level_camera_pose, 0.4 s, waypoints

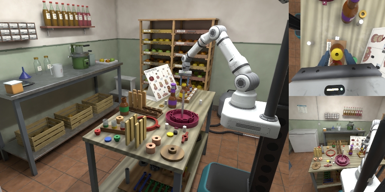R 353 490 1585, -8 96 -27, -96 0 28, 48. Base. Camera 647, 0 35 93, 100 0 0
R588623646492596473404500528048 B500500500

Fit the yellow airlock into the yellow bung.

R587617646492596473404500529048
